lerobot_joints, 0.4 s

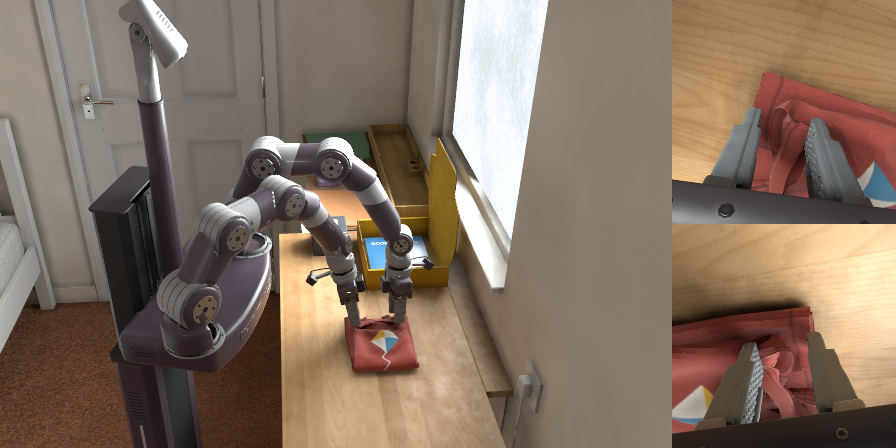R joints -57 39 35 72 -23 30 61, 352 181 38, 22 -2 -98, -25 96 -7, 38. L joints 5 24 51 74 8 30 -168, 462 211 42, 2 -7 -100, 41 -91 7, 38. Torso joints 744. Base. Camera 585 -1274 1209, -16 84 -51, 98 19 0
{"right_j1.pos": -57.1, "right_j2.pos": 38.8, "right_j3.pos": 35.4, "right_j4.pos": 71.6, "right_j5.pos": -23.0, "right_j6.pos": 29.9, "right_j7.pos": 61.5, "right_grip.pos": 41, "left_j1.pos": 5.2, "left_j2.pos": 24.2, "left_j3.pos": 50.7, "left_j4.pos": 74.1, "left_j5.pos": 7.8, "left_j6.pos": 30.2, "left_j7.pos": -167.8, "left_grip.pos": 40, "t1.pos": 743.9, "forward.pos": 0.0, "left.pos": 0.0, "turn_left.pos": 0.0}

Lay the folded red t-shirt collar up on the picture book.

{"right_j1.pos": -55.7, "right_j2.pos": 32.7, "right_j3.pos": 36.5, "right_j4.pos": 76.3, "right_j5.pos": -21.0, "right_j6.pos": 26.1, "right_j7.pos": 59.0, "right_grip.pos": 41, "left_j1.pos": 2.9, "left_j2.pos": 21.3, "left_j3.pos": 48.8, "left_j4.pos": 75.9, "left_j5.pos": 1.4, "left_j6.pos": 33.3, "left_j7.pos": -157.8, "left_grip.pos": 40, "t1.pos": 743.9, "forward.pos": 0.0, "left.pos": 0.0, "turn_left.pos": 0.0}
